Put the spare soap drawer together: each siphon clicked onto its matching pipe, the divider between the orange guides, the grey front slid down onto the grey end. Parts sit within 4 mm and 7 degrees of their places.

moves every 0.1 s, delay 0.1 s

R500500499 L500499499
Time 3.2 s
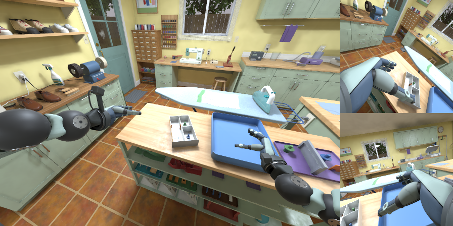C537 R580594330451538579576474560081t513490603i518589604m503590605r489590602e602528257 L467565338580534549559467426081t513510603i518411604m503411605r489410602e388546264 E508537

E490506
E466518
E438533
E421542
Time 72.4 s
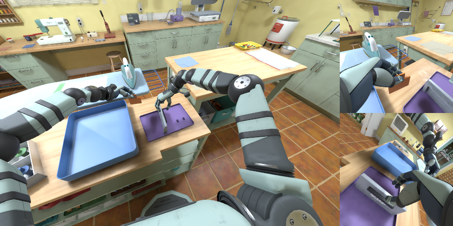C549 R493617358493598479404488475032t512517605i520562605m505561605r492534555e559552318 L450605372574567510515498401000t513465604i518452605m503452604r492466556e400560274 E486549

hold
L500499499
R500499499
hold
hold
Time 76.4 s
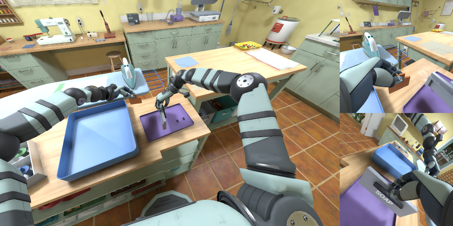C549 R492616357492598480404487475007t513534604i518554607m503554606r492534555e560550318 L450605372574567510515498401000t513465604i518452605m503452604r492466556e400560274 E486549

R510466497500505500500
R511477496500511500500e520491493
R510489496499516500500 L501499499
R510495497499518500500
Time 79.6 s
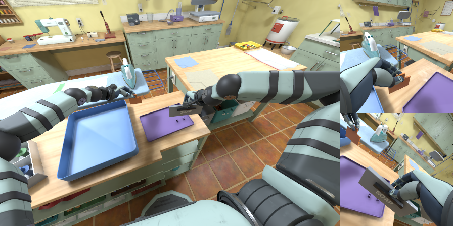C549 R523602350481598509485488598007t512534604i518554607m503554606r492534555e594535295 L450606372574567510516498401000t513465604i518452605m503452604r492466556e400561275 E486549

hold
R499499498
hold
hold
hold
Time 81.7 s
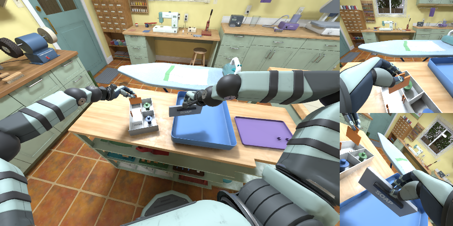C549 R523602350481598509484488598007t512534604i518554607m503554606r492534555e599534295 L451606372574566510515498401000t513465604i518452605m503452604r492466556e404561277 E486549

B500507508
hold
hold
hold
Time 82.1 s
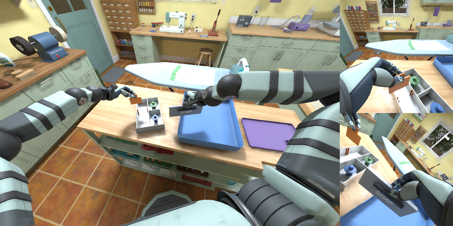C549 R523602350481598509485488598007t512534604i518554607m503554606r492534555e595535295 L451605373574567510515498401000t513465604i518452605m503452604r492466556e401561275 E486549

hold
hold
hold
hold
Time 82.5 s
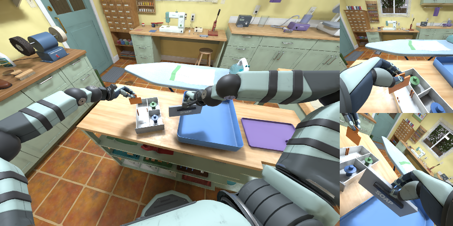C549 R522602350481598509484488598007t512534604i518554607m503554606r492534555e595534296 L450606373574567510516498401000t513465604i518452605m503452604r492466556e400561275 E486549

L502500499
L506504497501500496500
L510509496502500493500
L510514496502501492500
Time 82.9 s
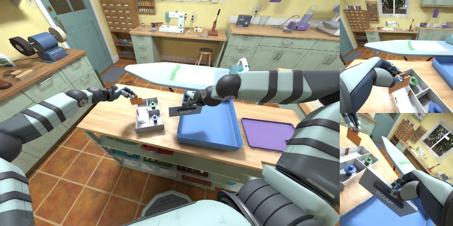C549 R522602350481598508484488598007t512534604i518554607m503554606r492534555e594534296 L452607372576564510515498401000t513465604i518452605m503452604r492466556e400562275 E486549

L509515497501501494500
L505513498501500497500
L503509499
L501507499500500499500
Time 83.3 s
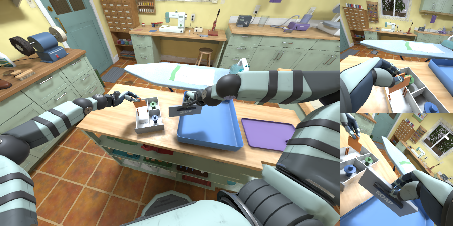C549 R522602350481598508484488598007t512534604i518554607m503554606r492534555e594534295 L455613372580558511515499401000t513465604i518452605m503452604r492466556e399568275 E486549

L500505498
L500503498500500500500
hold
hold
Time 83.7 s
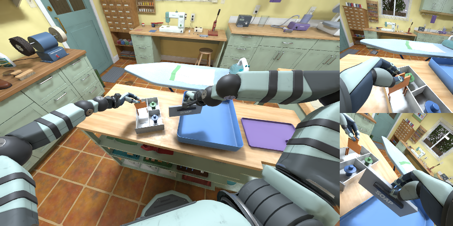C549 R522602350481598508484488598007t512534604i518554607m503554606r492534555e594534296 L455615372581558511515498401000t513465604i518452605m503452604r492466556e399569275 E486549

L500499499
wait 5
L499499499
hold
hold
L500499498
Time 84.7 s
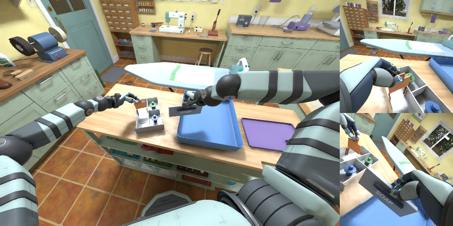C549 R522602350481598508484488598007t512534604i518554607m503554606r492534555e594534296 L455615372581558511515498401000t513465604i518452605m503452604r492466556e399569275 E486549

hold
L500500499
L501501500
L502503499
L501504499
L499505498
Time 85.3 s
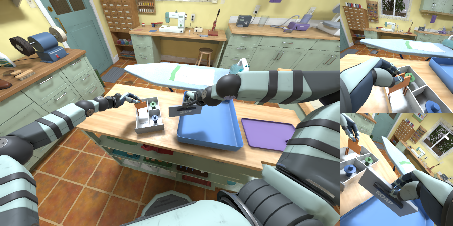C549 R522602350481598508484488598007t512534604i518554607m503554606r492534555e594534296 L455616372581558511515498401000t513465604i518452605m503452604r492466556e399570275 E486549

L497504498
L496503498
L498503499499500501500
L501503499499500502500
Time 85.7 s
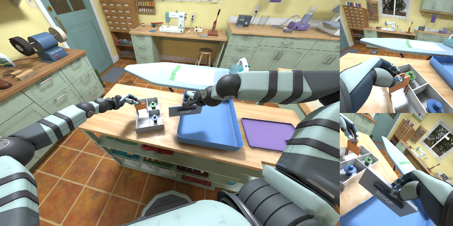C549 R522602350481598508484488598007t512534604i518554607m503554606r492534555e594534296 L454618372581558511515498401000t513465604i518452605m503452604r492466556e399571275 E486549

L503503499500500503500
L503503499500500504500
L503503499499500504500
L503503499499500504500
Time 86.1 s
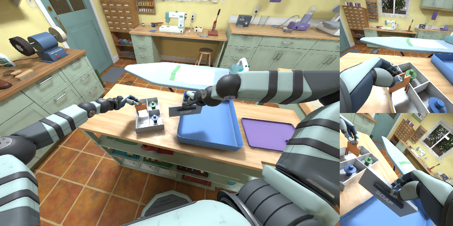C549 R522602350481598508484488598007t512534604i518554607m503554606r492534555e594534296 L455619372579561510515498401000t513465604i518452605m503452604r492466556e400570276 E486549

L503504500499500504500
L503504499500500503500
L501504499500500502500
L500505499
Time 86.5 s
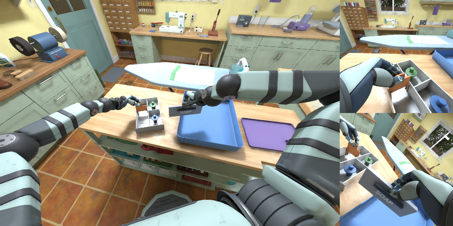C549 R522602350481598509484488598007t512534604i518554607m503554606r492534555e594534296 L456621372575565509515497401000t513465604i518452605m503452604r492466556e402569278 E486549

L500505499
L500505498
L500505498
L500505499
